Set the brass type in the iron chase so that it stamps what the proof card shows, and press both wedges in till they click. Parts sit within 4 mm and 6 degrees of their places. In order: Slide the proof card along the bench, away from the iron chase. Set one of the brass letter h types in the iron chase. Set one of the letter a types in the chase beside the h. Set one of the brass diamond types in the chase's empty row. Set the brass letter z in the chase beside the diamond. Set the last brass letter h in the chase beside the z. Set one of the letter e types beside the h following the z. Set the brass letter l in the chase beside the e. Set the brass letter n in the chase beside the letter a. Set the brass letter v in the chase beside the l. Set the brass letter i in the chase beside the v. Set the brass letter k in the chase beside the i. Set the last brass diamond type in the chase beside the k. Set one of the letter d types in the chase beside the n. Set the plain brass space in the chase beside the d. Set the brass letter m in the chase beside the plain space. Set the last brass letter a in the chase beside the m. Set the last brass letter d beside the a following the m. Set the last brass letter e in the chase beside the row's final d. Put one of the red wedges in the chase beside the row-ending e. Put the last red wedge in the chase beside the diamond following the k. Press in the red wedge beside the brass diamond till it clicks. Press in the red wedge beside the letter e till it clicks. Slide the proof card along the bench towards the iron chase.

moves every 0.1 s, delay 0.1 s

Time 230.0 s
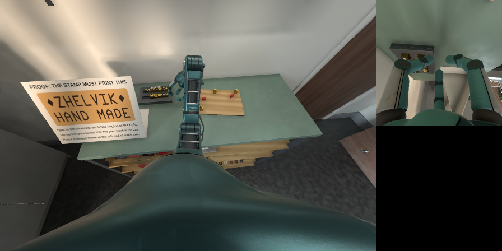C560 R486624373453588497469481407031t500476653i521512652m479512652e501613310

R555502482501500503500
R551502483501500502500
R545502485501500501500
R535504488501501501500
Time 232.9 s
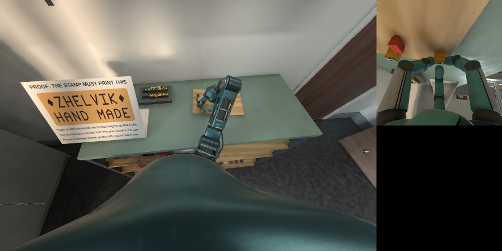C560 R517635362449586499470482406013t500482652i517510652m495503646e520621297

R498479500
R491475503
R481475507500499500500
R465482512499498500500t500509496
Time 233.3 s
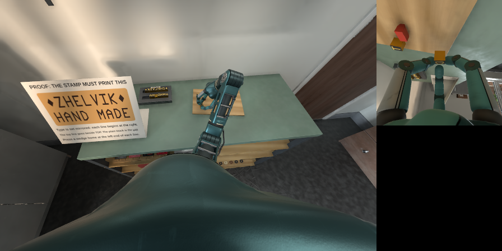C560 R516627363449586500470482406013t500482652i518510652m495503646e520618300

R451489516
R444494517498499501500m499501501
R442496517
R442497517
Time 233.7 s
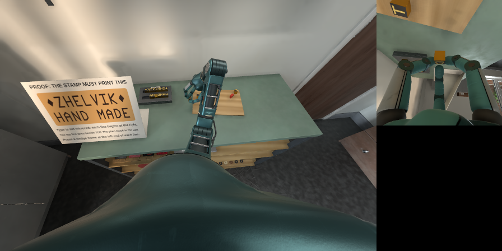C560 R497622369449586497472480406013t500482652i518510652m495503646e511614307

R442497516500501500500
R442498515500502500500i487493494
R441499514500502500500i488493494
R441499514501502500500t500508496
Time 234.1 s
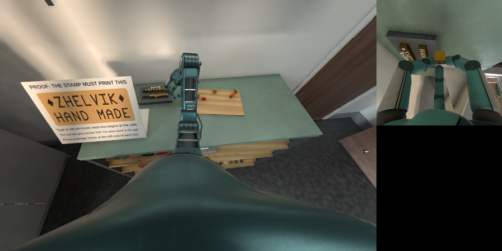C560 R473621376449586497471479406014t500482652i518510652m494503647e498611311

R442500513502503500500
R447502511502503500500
R453504509502503499500t500509496i487493493
R463507506502503499500t500510496i486493493m501500500
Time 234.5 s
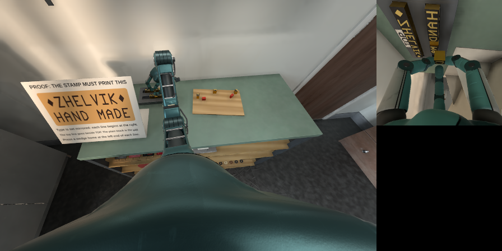C560 R449621381449586499468480407014t500482652i518510652m494503647e484607313

R473510504i486492493m501499499
R486512502501501500500
R495512501i486493493
R501508500i486493493
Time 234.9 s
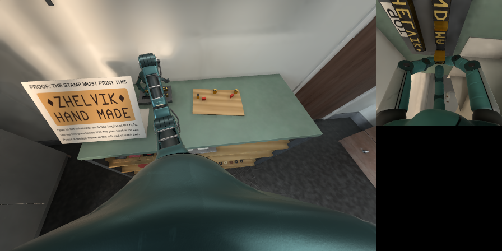C560 R437625384450586502466482408013t500482652i517510652m495503646e477606312

Ri486493494m499500501
hold
hold
R500504500499500500500t500509496i487494493
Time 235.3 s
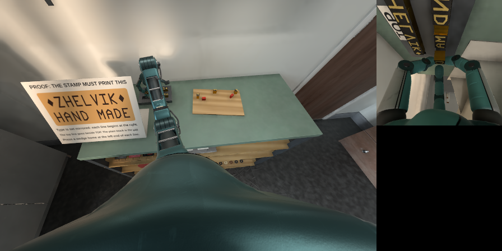C560 R437627384450586503465483408013t500482652i517510652m494503647e477607311

R500509501498500499500t500508496i488494493m499501500
R500511501t500508497i488494494m498501501
R500510500i489495495
R501508499t500510496i487494494m500500499
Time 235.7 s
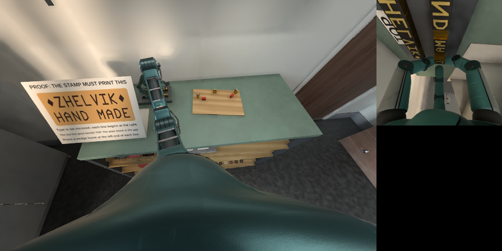C560 R437630384450587501465481408014t500481652i517510652m493504647e477607311

R502506500i486493493m502499498
R503504500i487493494m501499499
R503504500i487494494
Ri486493493
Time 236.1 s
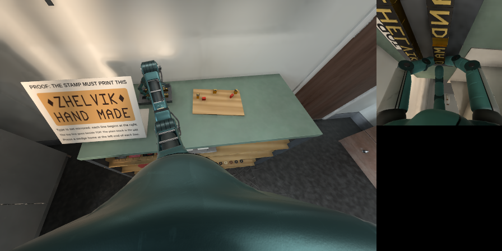C560 R437633384450587501465481408014t500482652i517510652m494503646e477609310

R501502500i486493493
R500501500i487494493
Rt500509496i487494494
hold
